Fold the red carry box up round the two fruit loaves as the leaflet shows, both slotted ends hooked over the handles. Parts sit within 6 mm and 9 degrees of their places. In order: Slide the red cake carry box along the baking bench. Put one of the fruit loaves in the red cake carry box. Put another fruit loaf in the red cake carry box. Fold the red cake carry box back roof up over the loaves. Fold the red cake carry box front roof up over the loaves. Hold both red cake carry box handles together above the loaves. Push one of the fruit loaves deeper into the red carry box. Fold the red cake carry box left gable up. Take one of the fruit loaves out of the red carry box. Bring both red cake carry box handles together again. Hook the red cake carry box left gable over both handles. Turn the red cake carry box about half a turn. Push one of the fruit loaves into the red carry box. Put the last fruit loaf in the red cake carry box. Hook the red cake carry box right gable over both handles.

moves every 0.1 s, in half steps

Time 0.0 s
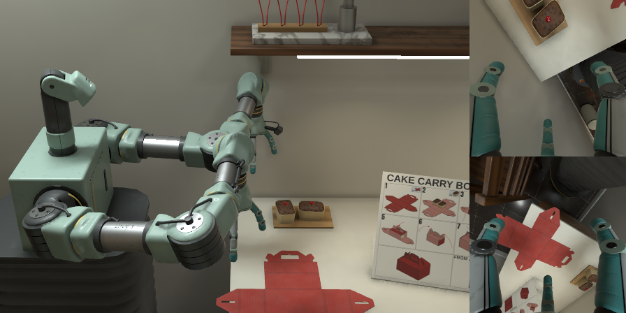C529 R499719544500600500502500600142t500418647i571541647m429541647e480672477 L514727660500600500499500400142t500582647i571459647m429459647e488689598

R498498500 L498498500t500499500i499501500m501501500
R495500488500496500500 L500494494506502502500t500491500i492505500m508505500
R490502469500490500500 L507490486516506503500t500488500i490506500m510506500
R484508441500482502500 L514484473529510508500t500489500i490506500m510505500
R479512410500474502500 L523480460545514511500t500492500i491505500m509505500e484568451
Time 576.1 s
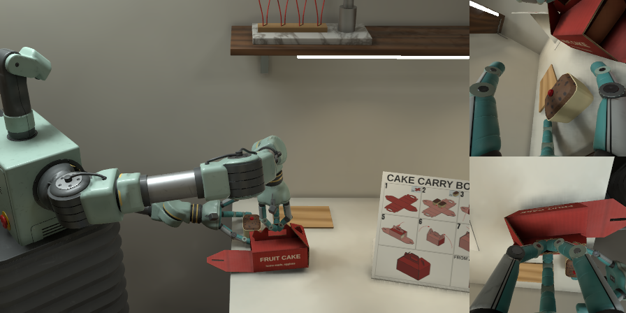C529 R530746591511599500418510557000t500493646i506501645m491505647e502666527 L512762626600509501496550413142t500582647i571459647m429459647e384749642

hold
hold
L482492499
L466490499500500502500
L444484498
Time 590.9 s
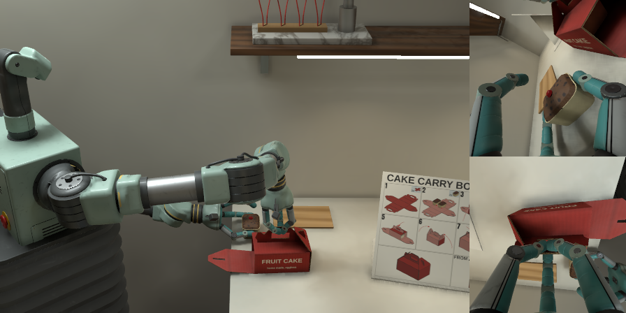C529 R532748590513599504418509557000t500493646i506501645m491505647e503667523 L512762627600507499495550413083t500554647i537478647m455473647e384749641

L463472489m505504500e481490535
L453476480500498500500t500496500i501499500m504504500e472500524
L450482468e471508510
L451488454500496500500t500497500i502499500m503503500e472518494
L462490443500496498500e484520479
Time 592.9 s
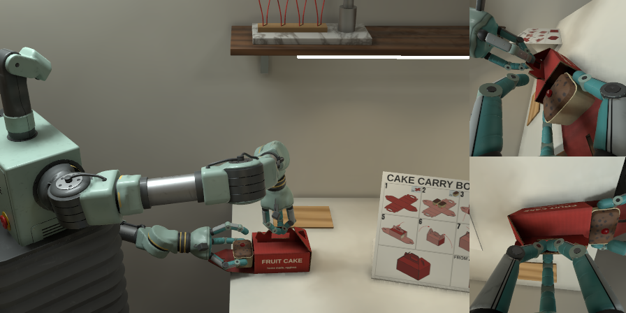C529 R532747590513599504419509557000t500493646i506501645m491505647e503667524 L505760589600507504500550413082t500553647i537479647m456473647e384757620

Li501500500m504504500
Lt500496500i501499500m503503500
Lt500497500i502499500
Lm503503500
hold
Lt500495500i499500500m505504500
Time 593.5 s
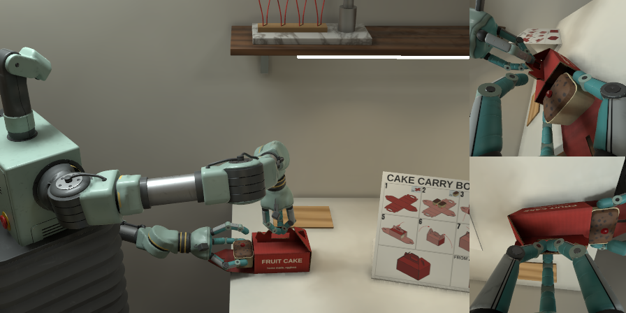C529 R532747590513599504418509557000t500493646i506501645m491505647e503667523 L505760589600507504500550413084t500554647i538478647m455473647e384757620

Li498501500m506505500
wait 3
Li501500500m505504500
Lt500496500m504504500
Li502499500
Lt500497500m503503500
Lm504504500
Lt500495500i499500500m505505500
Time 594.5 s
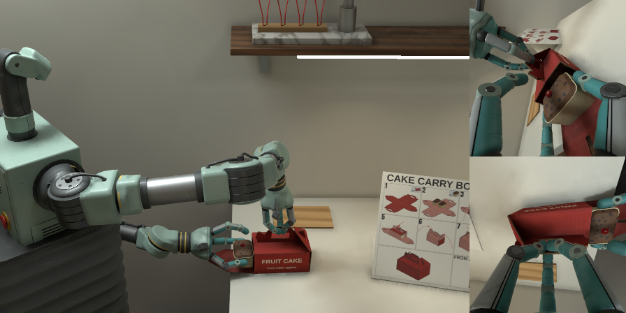C529 R532747590513599504419509557000t500493646i506501645m491505647e503667523 L505760589600507504500550413084t500554647i538478647m455473647e384757620

Li498501499m506505499
hold
hold
hold
L500498500t500496500i501499501m504504500
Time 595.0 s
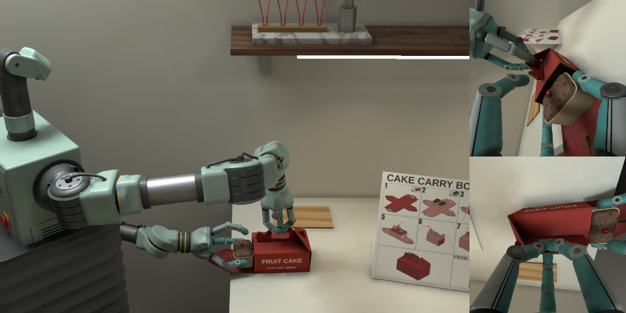C529 R532747590513599504419509557000t500493646i506501645m491505647e503667523 L505760589600507504500550413082t500553647i536479646m456473646e384757620

L502500500i502499501m503503500
L506502500t500497499
L508506501i502499500m503503500
L506508502i501500500m504504500
L502506500t500496500
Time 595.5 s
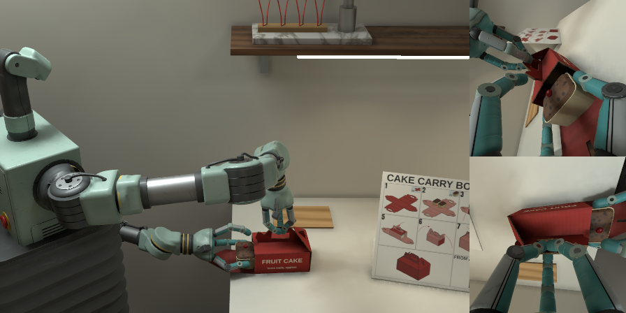C529 R532748590513599504418509557000t500493646i506501645m492505647e503667523 L507761589600507504500550413084t500554646i539478647m455473646e385756619

L498506500i499500500
L496504500
hold
hold
hold
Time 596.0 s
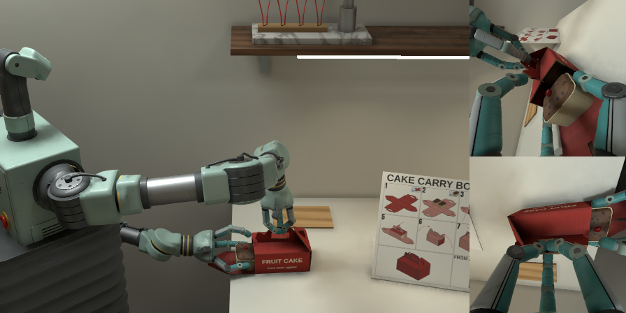C529 R532747590513599504418509557000t500493646i506501645m492505647e503667523 L507762589600507504500550413084t500554646i538478647m455473646e385757618

hold
hold
Li501500500
Lt500499500i504498500m501502500
Lt500504500i511494500m495499500
Lt500508500i514492500m492497500
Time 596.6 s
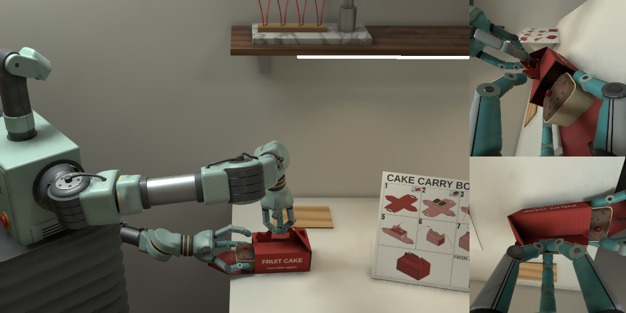C529 R532747590513599504418509557000t500493646i506501645m492505647e503667523 L507762589600507504500550413089t500555646i542476647m453472647e385757618

Lt500507500i512493500m492497500
Lt500505500
Lt500502500
Lm500499500
hold
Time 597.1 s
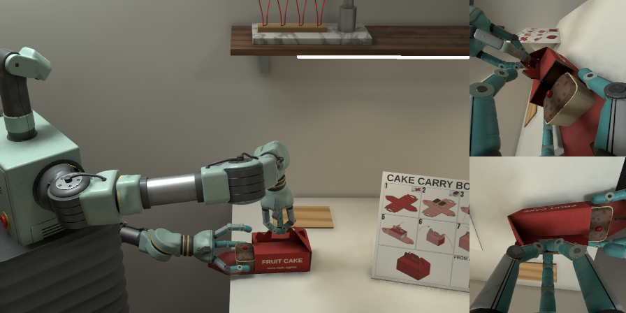C529 R532747590513599504418509557000t500493646i506501645m492505647e503667523 L507762589600507504500550413108t500562646i553469647m446469647e385757619

hold
hold
hold
hold
hold
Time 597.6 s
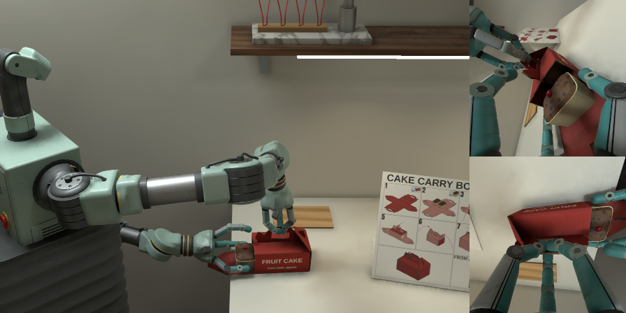C529 R532747590513599504418509557000t500493646i506501645m492505647e503667523 L507762589600507504500550413108t500562646i553469647m446468647e385757618

hold
L490494501500500502500
L480492500500500506500
L466490499499500512500e492498525
L456488499499500518500
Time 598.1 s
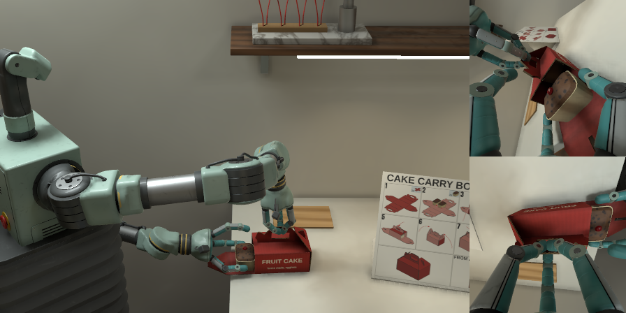C529 R532748590513599504418509557000t500493646i506501645m492505647e503667523 L505762589599510504498550413108t500562646i553469647m446468647e384757620

L450490498498500524500
L450496498500500528500
L456500497500500526500
L464502497500500520500
L476502498499500512500
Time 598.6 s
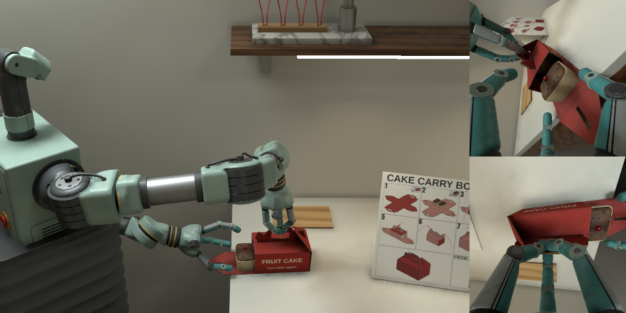C529 R532747590513599504418509557000t500493646i506501645m492505647e503667523 L496762588596527504490548413108t500562646i553469647m446468647e381757625

L488500499
hold
hold
hold
Lt500492500i494504500m507504500
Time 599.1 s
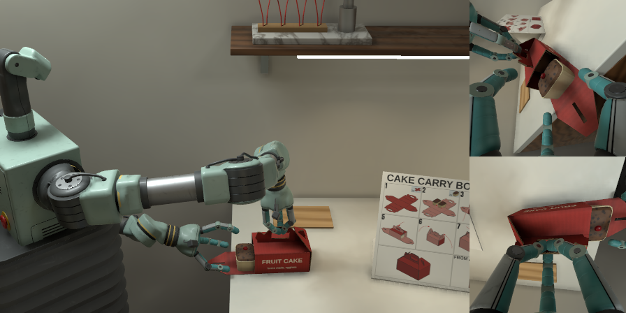C529 R532748590513599504418509557000t500493646i506501645m492505647e503667523 L495763588596529504489548413108t500562646i553469647m446468647e381757625

Lt500473500i482511500m518511500
Lt500475501i490506503m516510501
Lt500478500i481511498m513508501
Lt500485500i482510497m512507501
Lt500490499i482510496m512507500
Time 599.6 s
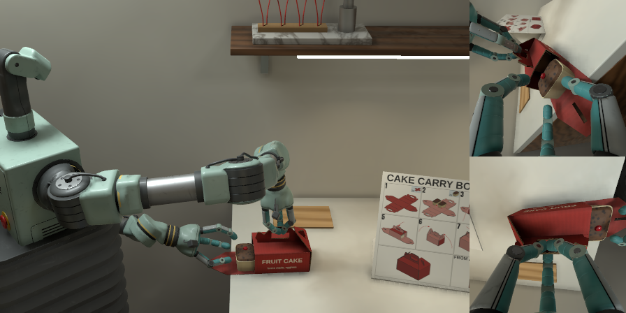C529 R532747590513599504418509557000t500493646i506501645m492505647e503667523 L495763588596529504489548413056t500532647i532482646m465480648e381757625

Li483510494m513508499
Li483510493m511506499
Li484509491m507504499
Li485509490
Li485508489
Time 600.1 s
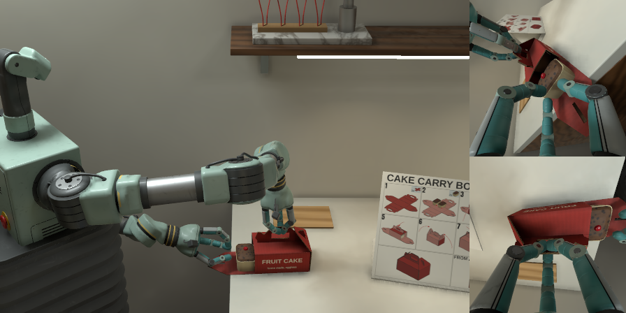C529 R532747590513599504418509557000t500493646i506501645m492505647e503667523 L495763588596529504489548413023t500527646i507496636m480488647e381757625

Li486508488
Li487507487
Li489507486
Li490506485
L498502500502498500500i492505487
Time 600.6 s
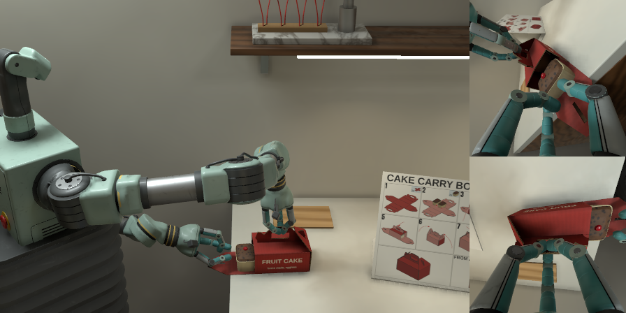C529 R532748590513599504418509557000t500493646i506501645m492505647e503667523 L495763588596529504489548413026t500526646i489507616m480488647e381757625

L500508500502494500500
L506518498504490500500
L508524497506486500500t500495497e511504463
L508524497506486500500t500496497
L506518496506488500500
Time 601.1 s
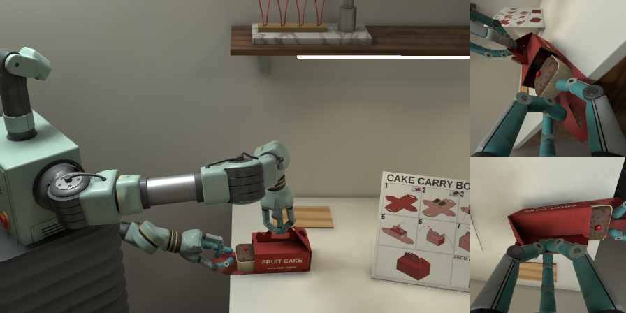C529 R532748590513599504418509557000t500493646i506501645m492505647e503667523 L496767588595529511495550414027t500523644i484510608m480488647e381758619

L502510498t500497497
Lt500497497
Lt500497497
hold
hold
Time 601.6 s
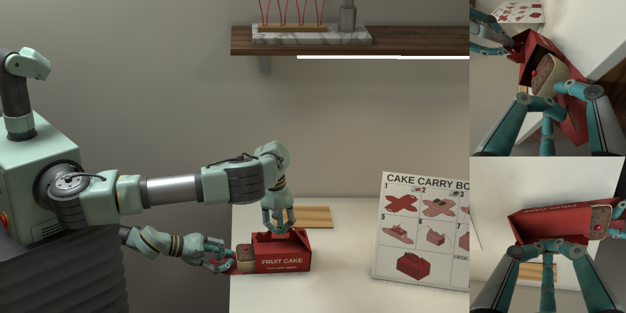C529 R532747590513599504419509557000t500493646i506501645m492505647e503667524 L497768588594529515497552414025t500519640i484510608m480488647e382759617

hold
hold
hold
hold
hold
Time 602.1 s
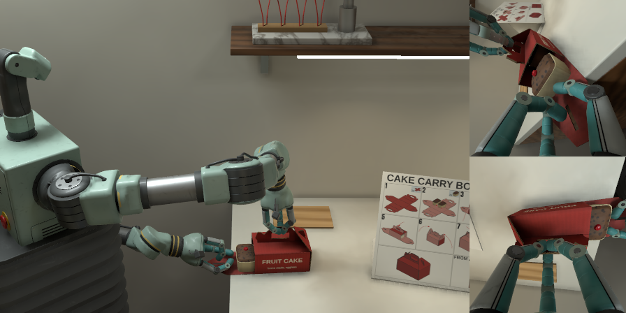C529 R532747590513599504418509557000t500493646i506501645m492505647e503667524 L497768588594529515497552414025t500519640i484510608m480488647e382759617

hold
L494490500498502498500
L492484499498506498500
L488474499496510496500
L486466497494514494500
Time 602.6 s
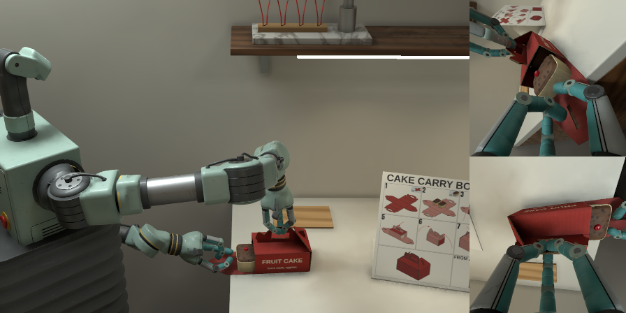C529 R532748590513599504418509557000t500493646i506501645m492505647e503667524 L496766588595528512496551414025t500519640i484510608m480488647e381758618

L486468497494514494500
L488472497494512496500
hold
L494488500
L496494500
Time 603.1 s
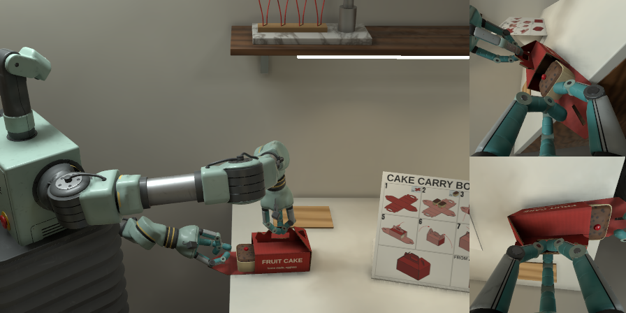C529 R532747590513599504418509557000t500493646i506501645m492505647e503667523 L495762587596526504491548413025t500519640i484510608m480488647e380758623

hold
hold
hold
Lt500510501i503498509m489494500
Lt500521505i507496513m485492502
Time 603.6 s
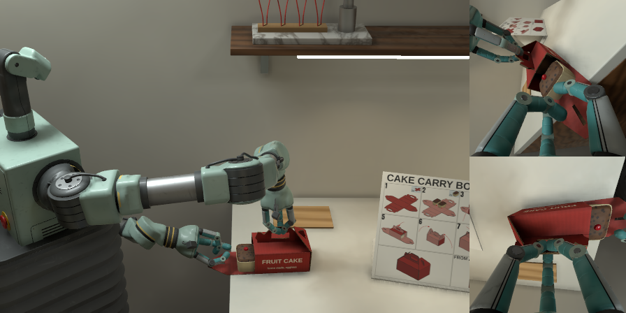C529 R532747590513599504418509557000t500493646i506501645m492505647e503667523 L495762587596526504491548413027t500521640i484509610m478487647e380758623

Lt500524505i510494515m483490503
Lt500523503i511493514m483490501
Lt500517500i512493513m485491499
Li513492512m486492498
Lt500504499i515492511m489494498
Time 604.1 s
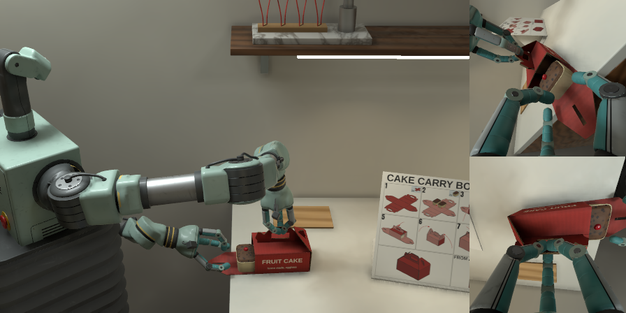C529 R532748590513599504419509557000t500493646i506501645m492505647e503667523 L495762587596526504491548413054t500551645i498501630m456474648e380758623

Li515491510
Lt500502501i516491509m496498499
Lt500505502i517490508
Lt500508502i518490506
Li518490505
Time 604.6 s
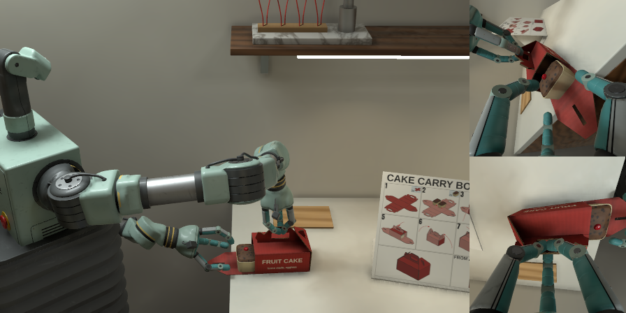C529 R532748590513599504418509557000t500493646i506501645m492505647e503667523 L495762587596526504491548413082t500558646i523486645m447470647e380758623

Li519489503
Li519489502
Lt500495500i514492499m505503500
L498496500500500496500t500499500i513493498m501500500
L500496500500500494500
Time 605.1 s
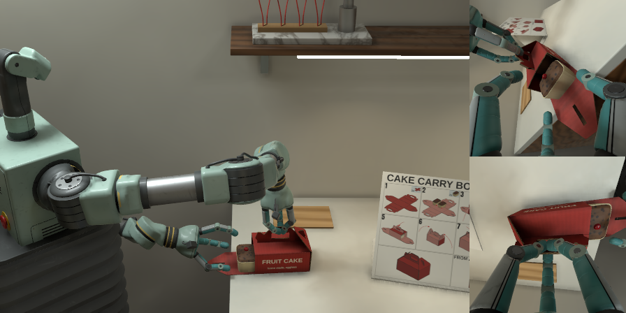C529 R532748590513599504418509557000t500493646i506501645m492505647e503667524 L495762587597526504491548413099t500559646i548473648m449471647e380758623

L504496500501500492500t500502500i505497499m498499500
L506496500501500488500e506498502
L508494501501500486500t500501500
L508496501501500486500
L506496500501500488500
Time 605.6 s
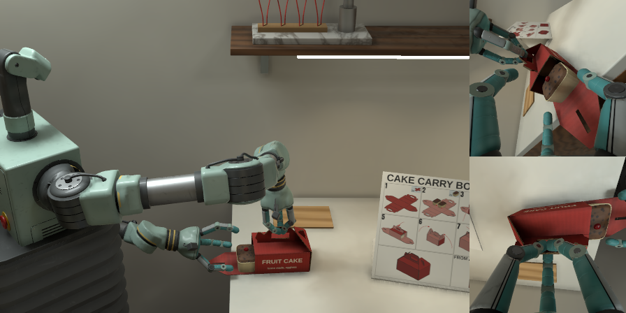C529 R532748590513599504418509557000t500493646i506501645m492505647e503668523 L496761587598519504494549413105t500561647i552470647m448470647e380758623

L504496498501500490500
hold
hold
hold
hold
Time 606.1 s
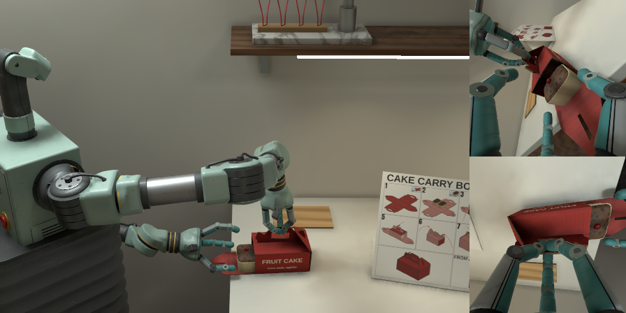C529 R532747590513599504418509557000t500493646i506501645m492505647e503667523 L497761587599514504497550413105t500561647i552470647m448470647e380759622

hold
hold
hold
hold
hold
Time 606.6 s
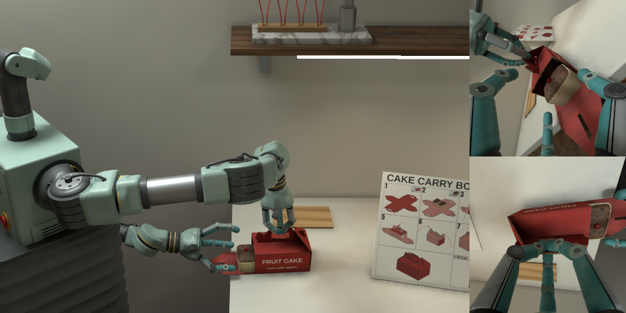C529 R532747590513599504418509557000t500493646i506501645m492505647e503667523 L497761587599514504497550413105t500561647i552470647m448470647e380759622

hold
hold
hold
hold
hold
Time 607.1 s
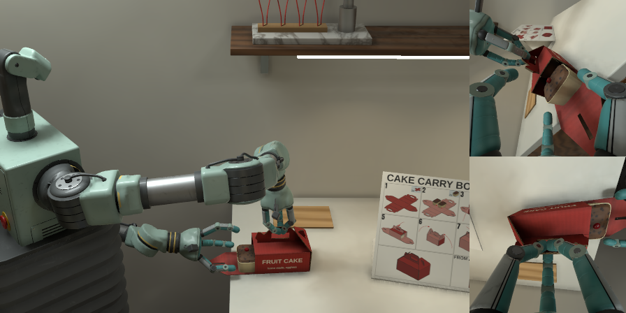C529 R532748590513599504418509557000t500493646i506501645m492505647e503668523 L498761587599514504497550413105t500561647i552470647m448470647e380759622

hold
hold
hold
hold
hold
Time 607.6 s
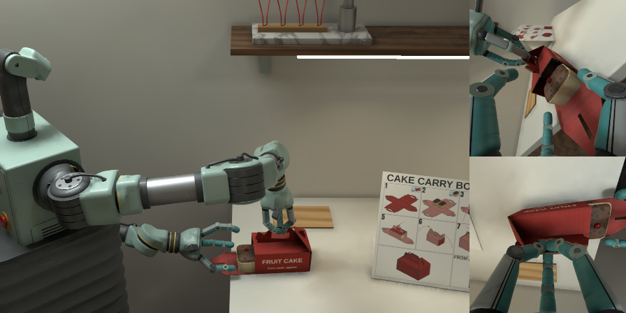C529 R532748590513599504418509557000t500493646i506501645m492505647e503668523 L497761587599514504497550413105t500561647i552470647m448470647e380759622

L504498500500500498500t500498500i499501500m501501500
L510498501498500496500t500495500i495503500m505503500
L520498500498500494500t500499500i499500500m501500500
L528498498501500492500t500496500i495502500m505503500
L534500499501498492500t500501500i501499500m499499500
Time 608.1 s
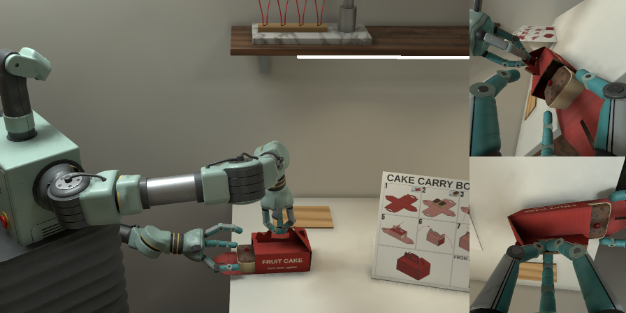C529 R532747590513599504418509557000t500493646i506501645m492505647e503668523 L501761587599512505498549413099t500558647i550471647m450471647e381758620

L534500499501498492500
L530500498500498494500t500502500
L522500500500500494500
L512500499
hold
